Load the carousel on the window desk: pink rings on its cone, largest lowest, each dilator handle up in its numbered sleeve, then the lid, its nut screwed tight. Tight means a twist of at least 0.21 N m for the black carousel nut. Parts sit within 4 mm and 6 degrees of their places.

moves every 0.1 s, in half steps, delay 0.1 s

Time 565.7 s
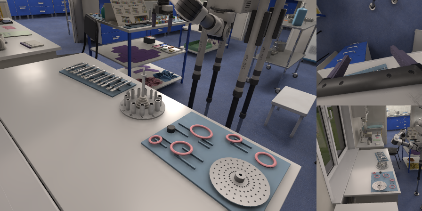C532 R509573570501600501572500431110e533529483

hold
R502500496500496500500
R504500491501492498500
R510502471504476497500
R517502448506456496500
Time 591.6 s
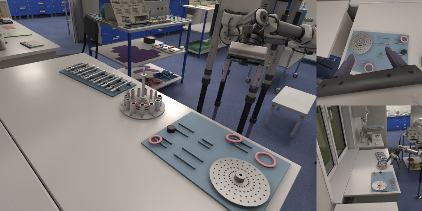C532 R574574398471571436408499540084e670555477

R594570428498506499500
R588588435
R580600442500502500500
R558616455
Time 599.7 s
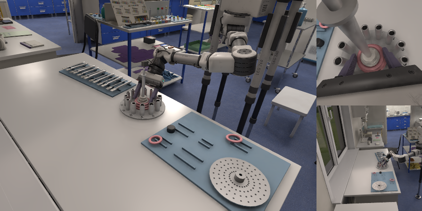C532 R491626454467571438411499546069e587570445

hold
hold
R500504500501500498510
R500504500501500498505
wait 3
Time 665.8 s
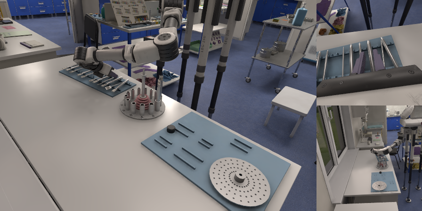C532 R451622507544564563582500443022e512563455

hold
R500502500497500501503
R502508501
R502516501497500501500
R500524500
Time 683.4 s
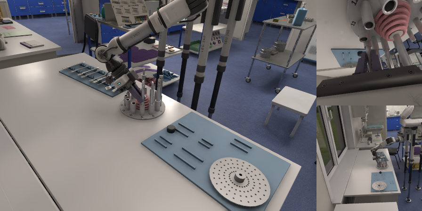C532 R493617437563576484526498597013e531522454

hold
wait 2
R500500500500500500510
R500500500500500500508
hold
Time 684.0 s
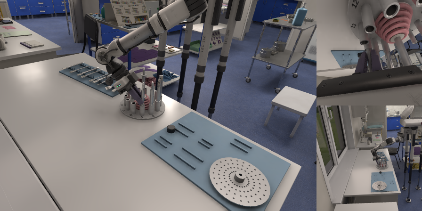C532 R493618437563576484526498597013e531523454

hold
hold
hold
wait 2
R492490503
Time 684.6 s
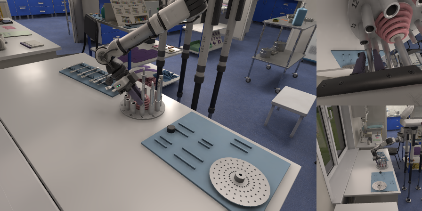C532 R493617437563576484526498597021e531523454

R484480505500502500500
R473470509501504503500
R466470514501510507500
R461482525506522519500
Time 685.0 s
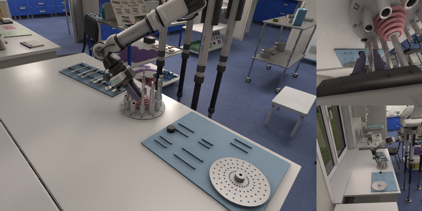C532 R488612439561578483529499596021e529520454

R460500536511536528500
R453510550516546535500
R443514565522552538500e552512508
R438516576528556538500
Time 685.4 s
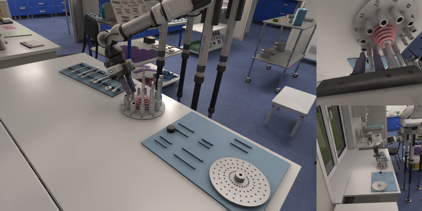C532 R477613449534591477558499582021e538519456

R438516581531556536500
R437514582536556531500
R438512585538556528500
R440512589541554525500
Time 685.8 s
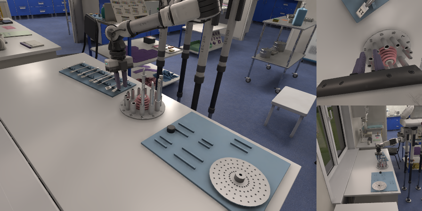C532 R464616467506600493586499551021e545526456

R442510590544554520500
R444510590547556514500
R446508591548556511500e458572486
R448508590548556506500e440574486
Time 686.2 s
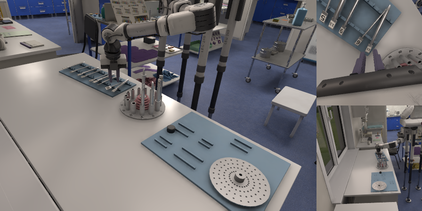C532 R453617486498597526599498513021e540538454

R452506588547556503500e420574489
R454504589547556496500e403568492
R457502586546554492500e388566500
R462502577545554487500
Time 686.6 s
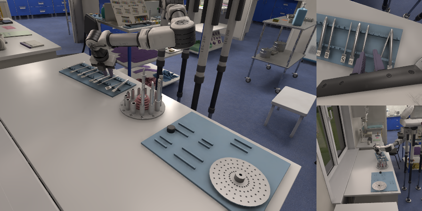C532 R443618505516582554596499472021e520553453

R470502565541552485500
R479506547531540487500
R488510530521528490500
R496516513510514494500
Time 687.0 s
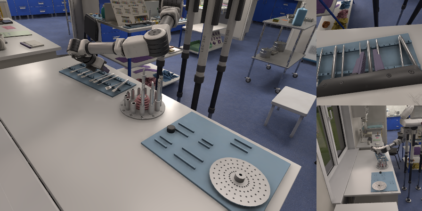C532 R439619515542566563583500445021e500562457

R499518506504506497500
R500512500
hold
hold
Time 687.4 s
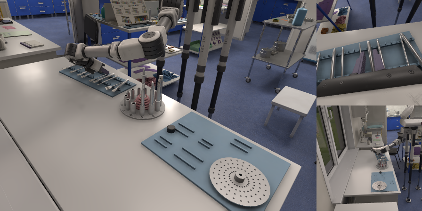C532 R439622516544564563582500442021e498563458

R498502499
R498508499497498501500
R500516500
R500524500
R500530500
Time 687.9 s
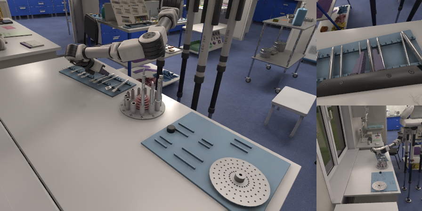C532 R438625516543565562582500443021e498564458

R500528500
R500520500
R500510500
R500504500
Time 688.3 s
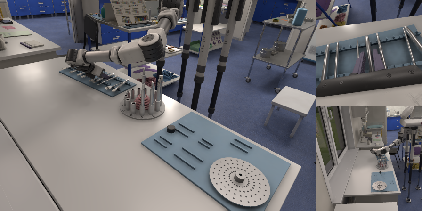C532 R438629516543565562582500443021e498567459

hold
hold
R500500500500500500479
hold
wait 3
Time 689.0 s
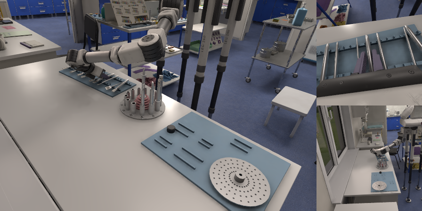C532 R438629516544565562582500443012e498567459

hold
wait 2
R500488500
R501476498499500502500
R504462491496496503500
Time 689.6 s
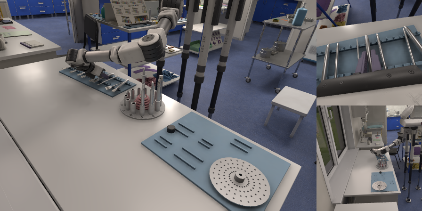C532 R438627516543565562582500443012e498566458

R512456479491492504500
R529456450479478512500
R549462419466466519500
R566462399456456521500
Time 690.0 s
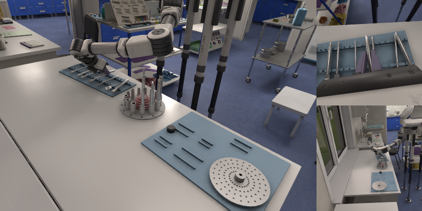C532 R444619506528577557590500456012e515556453

R572462391451452518500
R574462392447452512500
R574462396445452508500
R571464401443450503500
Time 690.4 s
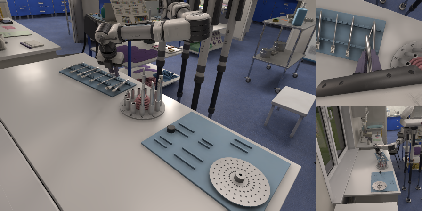C532 R459611483503596529600500490012e546537455

R570464405443450498500
R563466409444450492500
R559470413444450488500
R554474415445450484500
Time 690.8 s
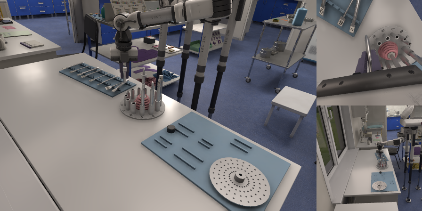C532 R473604464504599489596499527012e557520462

R549474415446450478500
R542476416449450472500e441474484
R534480419453452470500e429494476
R524488434462460472500
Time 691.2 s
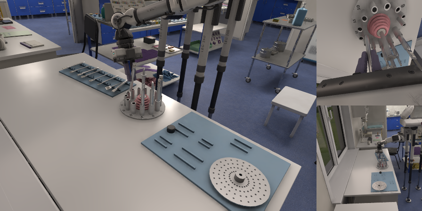C532 R482600446530587460580500559012e547513460

R515494452473470478500
R508506475485482486500
R503514490
hold
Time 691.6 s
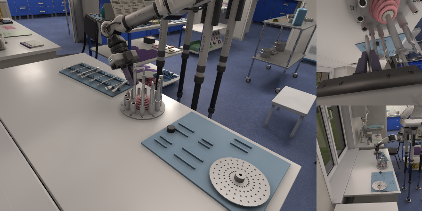C532 R484600439545577454571500571012e538513457

hold
R500500500
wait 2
R497500501
R496504500501500498500
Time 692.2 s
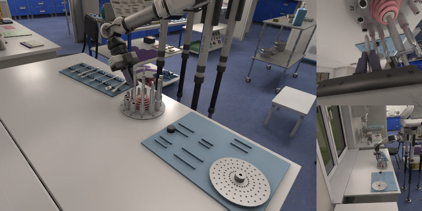C532 R484601439545577454571500570012e537514457

R496512500
R498520499
R500528500
R500536500
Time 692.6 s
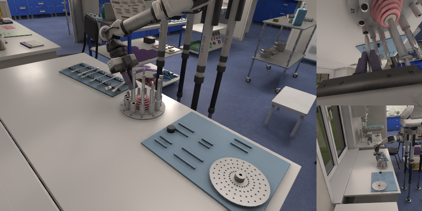C532 R483605439546577455571499571012e536516456

R500540500
R500544500
R499544502
R500540500
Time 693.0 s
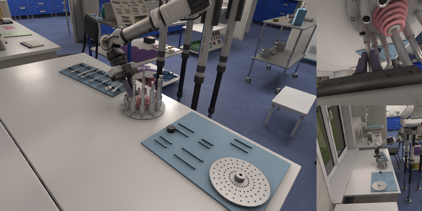C532 R483614439546577455571499570012e533522454

R500528500
R500514500
hold
hold
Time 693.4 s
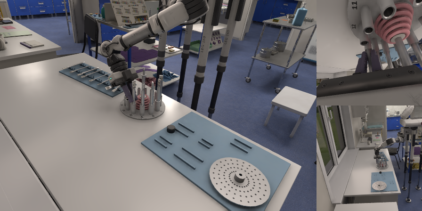C532 R483618439546577455571500570012e532524454

R500502500500500500510
R500502500500500500508
hold
hold
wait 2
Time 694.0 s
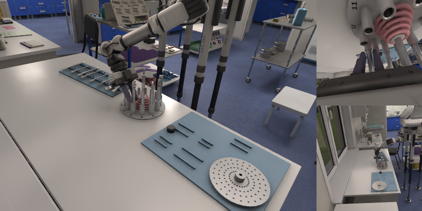C532 R483618439546576455571500570020e532525454

hold
hold
hold
hold
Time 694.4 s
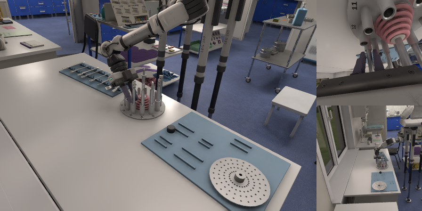C532 R484618439546577455571500570020e532525454

R492488507
R486478515
R477470524503504504500e497492501
R468472533508510506500
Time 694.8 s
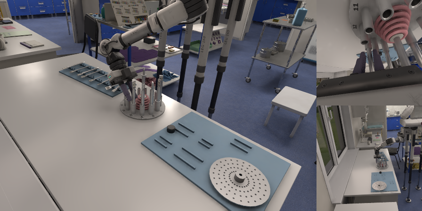C532 R482615441545577455571500570020e532523454

R459488547521522517500
R446506563532536525500
R438514579542544528500
R429518594548548529500
